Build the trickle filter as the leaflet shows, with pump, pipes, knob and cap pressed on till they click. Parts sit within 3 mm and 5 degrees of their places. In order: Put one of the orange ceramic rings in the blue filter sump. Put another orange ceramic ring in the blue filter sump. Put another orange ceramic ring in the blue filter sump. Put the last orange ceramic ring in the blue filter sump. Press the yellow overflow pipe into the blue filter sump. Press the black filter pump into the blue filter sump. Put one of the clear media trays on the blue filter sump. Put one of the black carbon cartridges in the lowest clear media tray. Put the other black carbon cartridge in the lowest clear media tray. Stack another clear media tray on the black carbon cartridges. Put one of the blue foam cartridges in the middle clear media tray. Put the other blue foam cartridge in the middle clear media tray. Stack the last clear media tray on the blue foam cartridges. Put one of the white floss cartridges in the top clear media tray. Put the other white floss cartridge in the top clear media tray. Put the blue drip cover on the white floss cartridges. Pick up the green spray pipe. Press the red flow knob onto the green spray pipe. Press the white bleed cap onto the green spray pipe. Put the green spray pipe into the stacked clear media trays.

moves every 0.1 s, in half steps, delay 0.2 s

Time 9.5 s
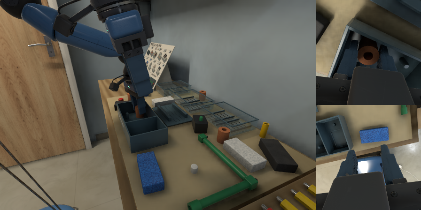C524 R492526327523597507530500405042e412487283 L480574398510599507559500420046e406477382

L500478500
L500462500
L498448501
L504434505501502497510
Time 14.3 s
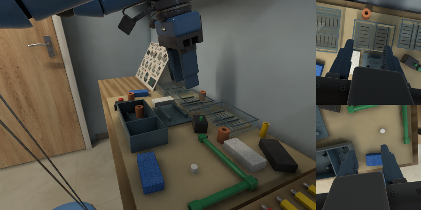C524 R516526336523597508534500406042e439487289 L530514430544588516534500406050e429475394

B509499503
B508499502
B507499502
B506499502
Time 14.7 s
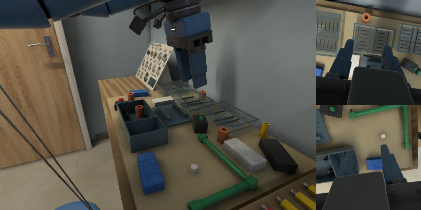C524 R520526338522597508534500406042e443487290 L533514431544588516535500406050e433475395

B506499501
B506499501
B505499501
B503499501
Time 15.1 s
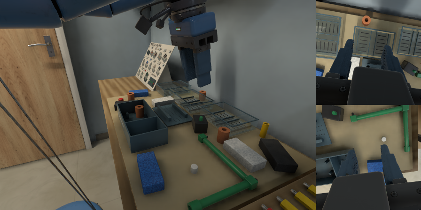C524 R523526339522597508535500406042e446487291 L535514433544588516535500406050e435475396

B502499500
hold
hold
B501500501
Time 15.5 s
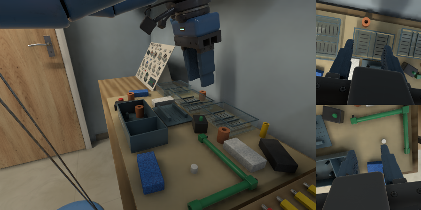C524 R524526339522597508535500406042e447487291 L536514433544588516535500406050e436475396

hold
B502500501
B503500501
B504499501
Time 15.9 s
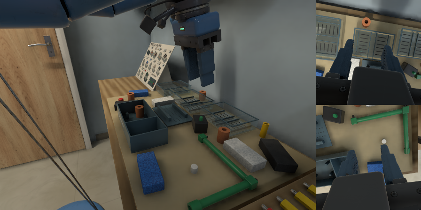C524 R524526340522597508535500406042e447487291 L536514433544588516535500406050e436475396

B505499501
B505499501
B505499501
B504499501
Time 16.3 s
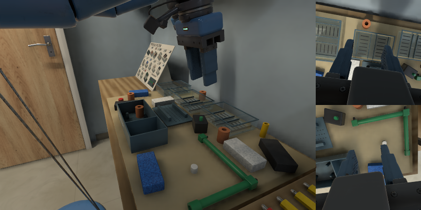C524 R527526341522597508536500407042e449487292 L538514434544588517536500407050e438475397

B504499501
B504500501
B504500501
B503499500
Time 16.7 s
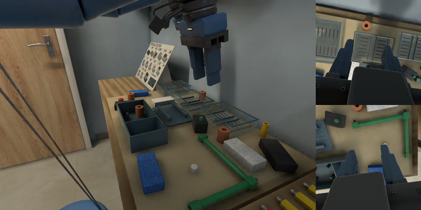C524 R528526341522597508536500407042e451487292 L540514435544588517536500407050e440475397

hold
hold
hold
hold
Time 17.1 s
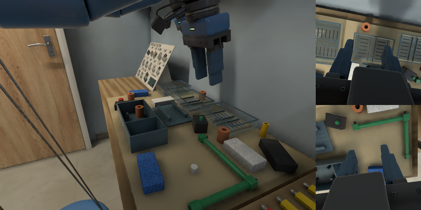C524 R529526341522597508536500407042e452487292 L541515435544588517536500407050e441475397

hold
hold
hold
hold
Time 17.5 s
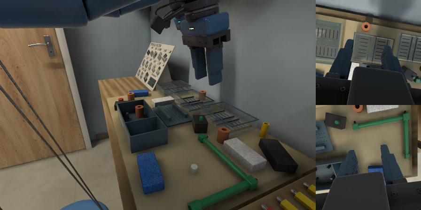C524 R529525341522597508536500407042e452487292 L540514435544588517536500407050e441475397

hold
hold
R498502501 L498502501
R500510500e500510500 L500510500e500510500
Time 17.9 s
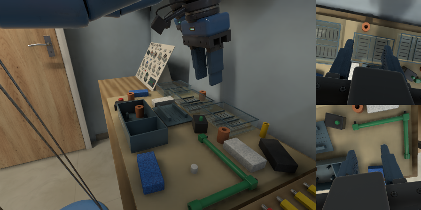C524 R529526341522597508536500407042e452487292 L540514435544588517536500407050e441475397

R500522500e500524500 L500522500e500524500
R500532500e500536500 L500532500e500536500
R500540500e500540500 L500540500e500540500
R500550500e497540499 L500550500e500542500
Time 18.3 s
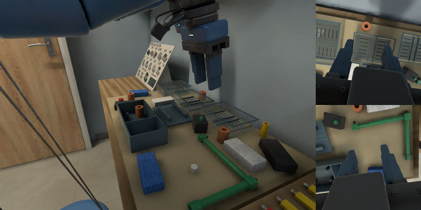C524 R529530341522597508536500407042e452492292 L540519435544588517536500407050e441480397

R500548500e497540499 L500548500e500540500
R500542500e500540500 L500542500e500540500
R500538500e500540500 L500538500e500540500
R500538500e500540500 L499538498e500540500
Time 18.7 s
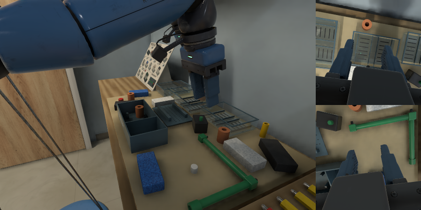C524 R529541341522597508536500407042e452501292 L540530435544588517536500407050e441489397

R500540500e500540500 L499540498e500540500
R500538500e500540500 L500538500e500540500
R500538500e500540500 L498538501e500540500
R500538500e500540500 L498538501e500540500
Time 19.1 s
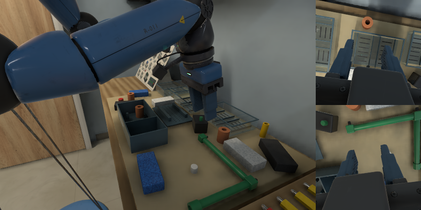C524 R529551341522597508536500407042e452510292 L540540435544588517536500407050e441498397

R499538498e500540500 L500538500e500540500
R497538499e500540500 L500536500e500540500
R498540501e500540500 L500538500e500540500
R500540500e500540500 L500542500e500540500
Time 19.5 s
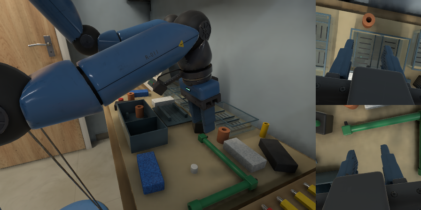C524 R529559341522597508536500407042e452519292 L540548435544588517536500407050e440507397

R500538500e500540500 L500540500e500540500
R500538500e500540500 L500536500e500540500
R500532500e503540501 L500532500e500540500
R500522500e503536501 L500524500e502536499
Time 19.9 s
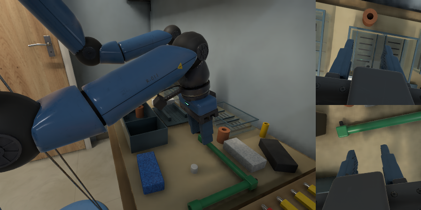C524 R529568341522597508536500407042e452528292 L540557435544588517536500407050e441516397

R500512500e503520501 Le500520500
L500502500
hold
L497502499
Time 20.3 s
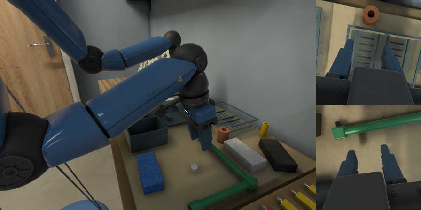C524 R529571341522597508536500407042e452533292 L541560435544588517536500407050e441521397

hold
hold
R508496506 L512502505
R524490516 L531502513
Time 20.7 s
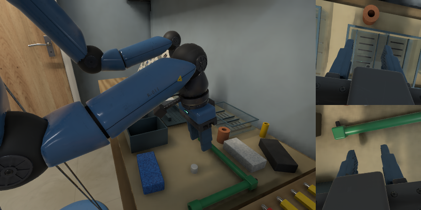C524 R529571341522597508536500407042e452533292 L540560435544588517536500407050e441521397

R543484529 L556508524
R561480540 L573516532
R569480545 L565522528
R569482547 L546526519
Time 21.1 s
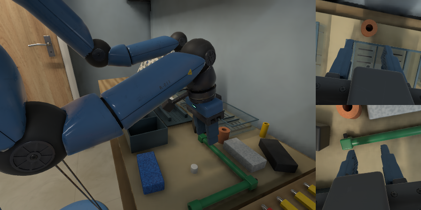C524 R538568347522597508536500407042e461529298 L552562440544588517536500407050e451512401

R556490539 L522518510
R537502524 L505504503
R518506511
L499498498
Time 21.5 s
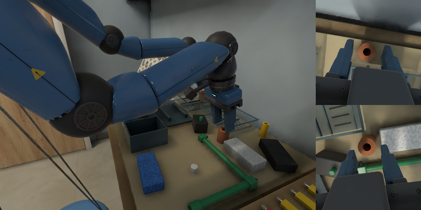C524 R551566356522597508536500407042e473522306 L558566443544588517536500407050e458505404

R501500502
hold
R500500500
L498502501
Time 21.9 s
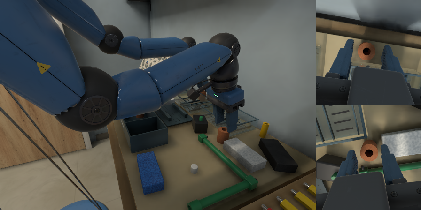C524 R552567356522597508536500407042e473521306 L558566442544588517536500407050e458505404

L497506499501498502500
L497516499
L500528500
L498534501
